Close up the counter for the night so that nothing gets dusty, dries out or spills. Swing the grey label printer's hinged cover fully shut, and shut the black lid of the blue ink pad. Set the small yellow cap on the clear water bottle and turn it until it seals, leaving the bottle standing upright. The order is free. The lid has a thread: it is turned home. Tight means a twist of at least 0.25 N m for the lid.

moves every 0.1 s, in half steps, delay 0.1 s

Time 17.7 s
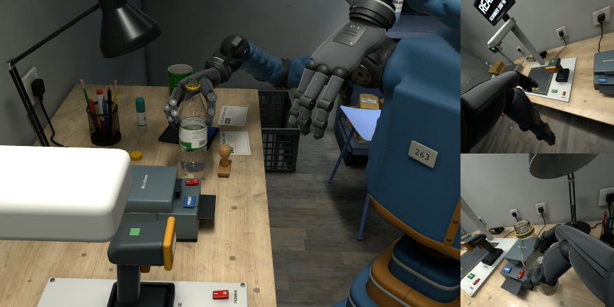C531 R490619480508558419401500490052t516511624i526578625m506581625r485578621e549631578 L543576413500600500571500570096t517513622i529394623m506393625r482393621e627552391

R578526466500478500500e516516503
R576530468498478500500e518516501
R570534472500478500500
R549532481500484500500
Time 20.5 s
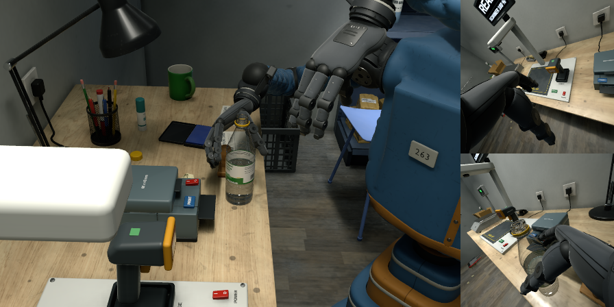C531 R514633470528558423406500465094t517492623i529602624m506602625r483601621e558638579 L544576413500600500571500570096t517513622i529394623m506393625r482393621e626552391

R499482514
R495478520
R495476522
R495474526
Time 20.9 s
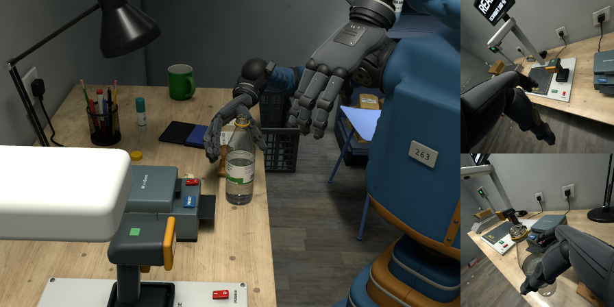C531 R513631472528558423406499466093t517492623i529601624m506602625r483601621e558638580 L544576413500600500571500570096t517513622i529394623m506393625r482393621e626552391

R492470532
R490464536
R488458541
R486456545
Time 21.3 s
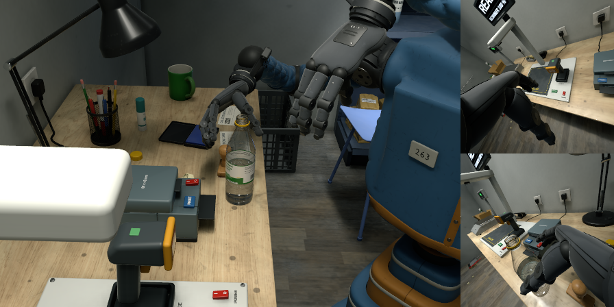C531 R511625479528558423406499466093t517492623i529601624m506602625r483601621e559637581 L544576413500600500571500570096t517513622i529394623m506393625r482393621e626552391

R486454545
R490464536
R497482516
hold
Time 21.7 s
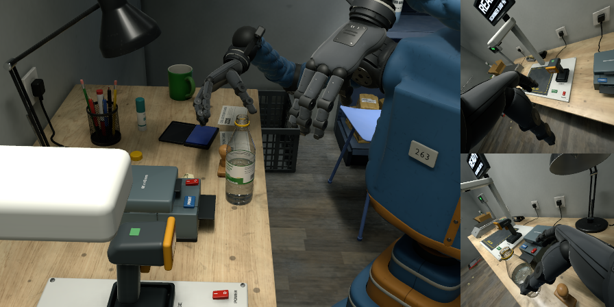C531 R507616489528558423406499466093t517492623i529601624m506602625r483601621e559636581 L544576413500600500571500570096t517513622i529394623m506393625r482393621e626552391

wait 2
R504496500
Ri500501500r500499500
Rt500498500i500503500m500502500r502482499
Rt500496499i500504499m500503500r504452485
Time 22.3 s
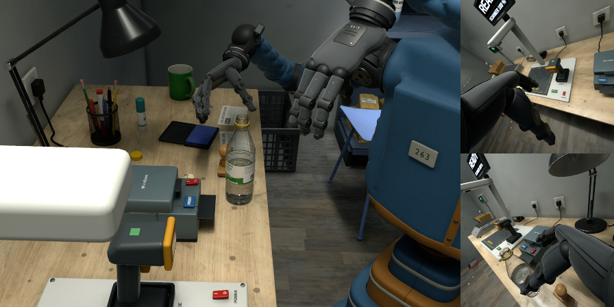C531 R507616488528558423406500465094t517492623i529602624m506602625r483601621e559636581 L544576413500600500571500570096t517513622i529394623m506393625r482393621e626552391

Rt500496499i500503499m500505500r504443461
Ri500502499r503459448
hold
Ri500501500
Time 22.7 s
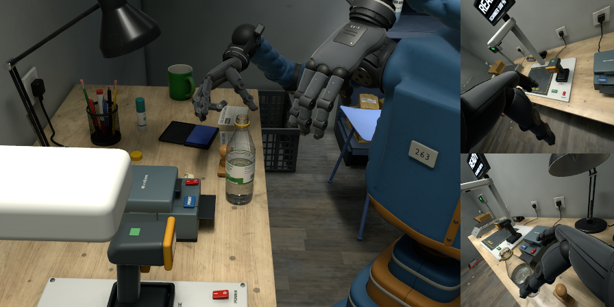C531 R507616488528558423406499465096t517488622i529606623m506607625r487541578e559636581 L544576413500600500571500570096t517513622i529394623m506393625r482393621e626552391

Rr500500495
R500498500t500502501i499492502m500497500 L504500502t500498501i500502501m500503500r500503500
R488504505506498502500t500507502i499488502m500492500 L499510512506500506500t500497501m500501500r500505500e502500496
R471512511514498505500t500511502i499489501m500489500 L495524524511498513500t500486504i500507503m500504501e507500490
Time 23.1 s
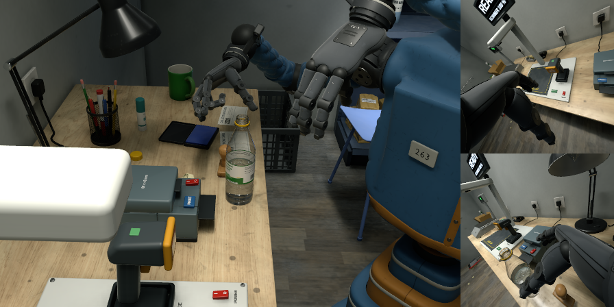C531 R507616489528558424406499465096t517488622i529602625m506605625r487540567e559636581 L543577413499600500571500570096t517512622i529395624m506394625r482395621e626552391

R451522517524496509500t500510501i499489500m500489500 L492538538517498519500t500497501i500503501m500503500e503512482
R437528523529496514500t500512500i499490500m500489500 L489550552523498523500t500491502i499508502m500506500
R431530522531496516500t500510500i499489500m500489500 L485556555525498525500t500504499i500499500m500502500
R431530522531496516500t500510500i499490500m500488500 L485556555527498527500
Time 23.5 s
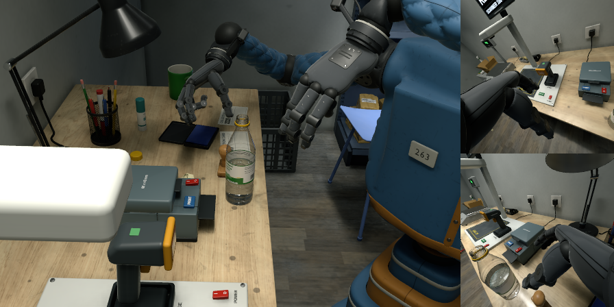C531 R494622493525573436407499462071t517502624i527588625m506592625r487541567e553629581 L540587423484598514570501571086t517503625i528403626m506399625r482398621e627555387

R431530524531496514500t500510500i500497500m500490500 L487558555527498527500m500499500
R433530523531496514500t500503500i500496500m500495500 L487556555525498525500
R431530522533496516500t500502500m500497500e464440492 L485556557525498525500
R431530522533496516500t500503500 L485558557527498525500
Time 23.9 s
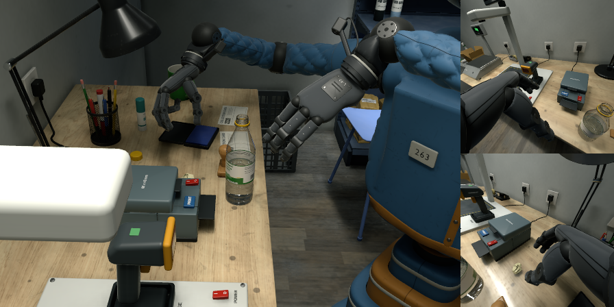C531 R478631498519588457409499458054t517511624i527581625m506581625r487541567e545619580 L535599436465588531569501572092t517508623i528400625m506399625r482398621e625564383

R433532523531496516500 L485558555527496527500
R433532523531496516500t500502499i500498499m500498499r500500499 L485560555525496527500
R431532522531496516500t500506499i500496499m500496499r500500498 L485558557525498525500e467580510
R433532521531496516500t500501500i500501500m500500499r500500499 L485556555525498525500e469596510
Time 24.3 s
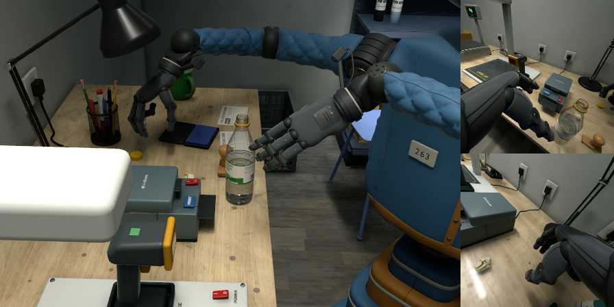C531 R462639504510597480411499455049t517514624i526578625m506579624r487541567e538607577 L530612449448572546567501574092t517508623i528400625m506399625r482398621e620576382

R441536519527496513500m500501500 L490544544519498521500
R451536515523496511500r500500501 L494528530513498515500
R473530511514498509500t500499500 L497512516508500508500
R494522504504500504500 L502506506504500502500
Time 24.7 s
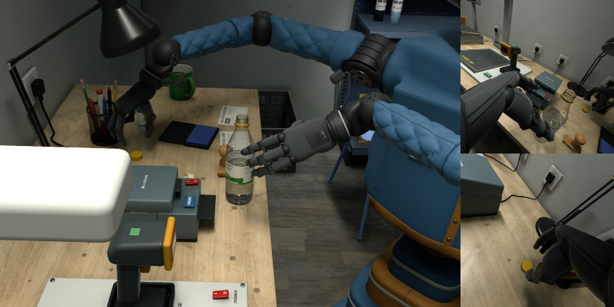C531 R449647509501600499413501452048t517515624i527579625m506579624r487540566e531595570 L527621458439558554566500575092t517508623i528400625m506399625r482398621e615591385

R504514500
L502498500
R504498500 L502498500
R504498500 L502498500500500502500
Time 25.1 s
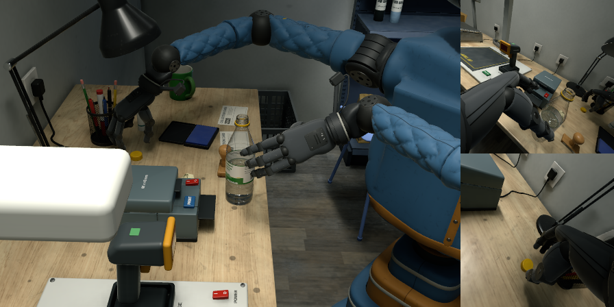C531 R448650509500600500412500452049t517514624i527580625m506579624r487541567e530594569 L527621458439557554566500575092t517508623i528400625m506399625r482398621e614593385

hold
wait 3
L504496500
L506494500
hold
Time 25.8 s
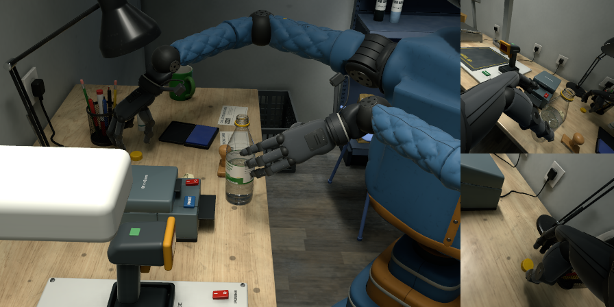C531 R448651509500600500412500452049t517514624i527580625m506579624r487541567e530594569 L527621458438557554566500575092t517508623i528400625m506399625r482398621e614593385

hold
hold
R504510504t500502500i500499500 L496504506t500494500i500502499m500504500r500505500
R504524506502502500500t500506500i500497500m500498500r500500499 L487514515i500502499
R504528506t500502500i500499500m500499500r500499500 L477524525i500502499m500504500r500505500
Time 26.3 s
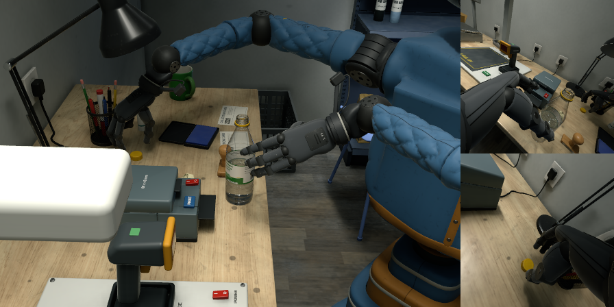C531 R449653509501600500412500452048t517515624i526579625m506579624r487541567e530594569 L526622459438557554566500575087t517505624i528402626m506400625r483400621e613594387

R504524502t500499500i500499500 L470530530t500496500i500498499m500505500r500505500
R504522502t500498500r500500501 L468534532t500495500i500497498r500505500
R504518502 L468532532500500500500t500495500i500496498m500505500r500505500e478538547
R504508500 L475524527t500495500i501491498m500505500r500505500e486544535
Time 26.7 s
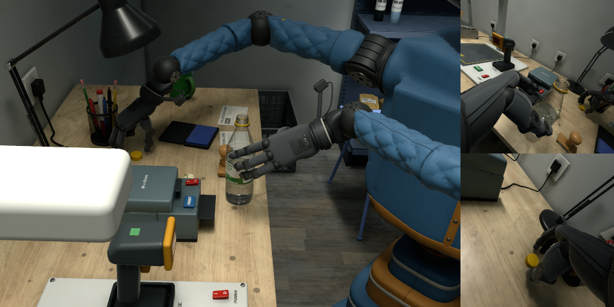C531 R448658510501600501412501453046t517516624i526578625m506578624r487540567e530594569 L520629465438557554566500575078t517500624i528406627m506405625r483406621e609598393

L483516517t500495500m500505500r500505500e491534528
L492508508t500495500m500505500r500505500
L500500504500500500500t500495500m500505500r500505500
Ri500501500 L504498500t500496500m500505500r500505500
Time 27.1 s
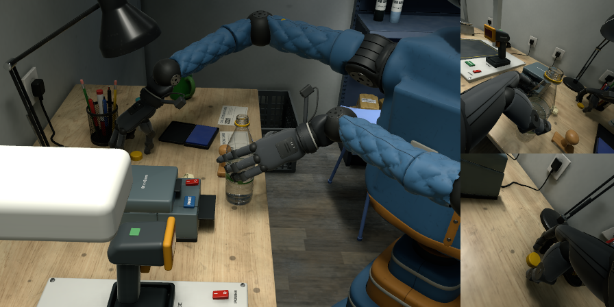C531 R448660510500600500412500453045t517516624i526577625m506578624r487540567e530594569 L515633469439557554566500575073t517494624i528400625m506411625r484412621e607604399

Lt500496500m500505500r500505500
Lt500496500m500505500r500505500
Rt500503500i500497500m500498500 Lt500494500i500502501m500502500r500496500
Rt500505500i500495500m500496500 Lt501481498i499510502m500505499
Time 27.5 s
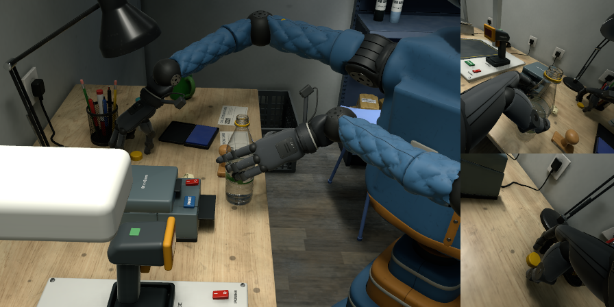C531 R448660510500600500412500453046t517516624i526578625m506578624r487540567e530594569 L515633469439557554566500575067t517491624i529399625m506415625r484418621e607604399

Lt502469495i499517503m500509498
Rt500505500i500495500m500496500 Lt502468494i499517503m500511498
Rt500504500i500495500m500496500 Lt501471493i499513501m500518497
Rt500504500i500495500m500496501 Li499513500m500519497r500502500
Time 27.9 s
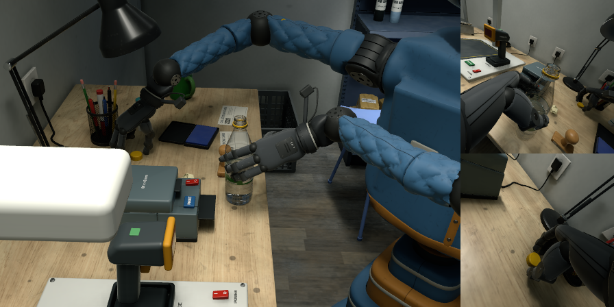C531 R448659510500600500412500453038t517520624i526573625m506574624r487540567e530594569 L515633469439557554566500575056t518483624i528409627m506412625r484412621e607604399

Rt500504500i499494500m500496501 Lt501471492i499513499r500503500
Rt500505500i499494500m500495500 Li500509499
Rt500505500i499494500m500494500 Lm500519497
Rt500501500i500498500m500494500
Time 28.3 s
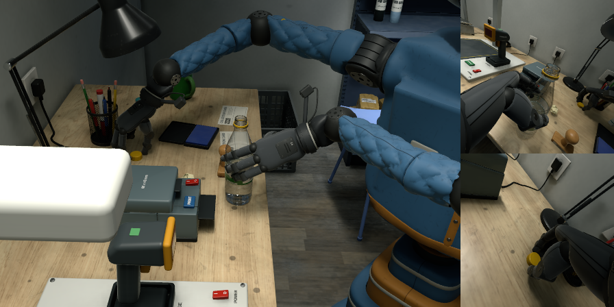C531 R448659510500600500412500453029t517523624i525568625m506569625r487540567e530594569 L515633469439557554566500575053t518483623i527413627m506413625r484415621e607604399

Rm500495500
Rt501503499i500496499m500499499
Rt502516496i499490497m500495497r500500498
Rt503529491i499484495m500490495r500500497
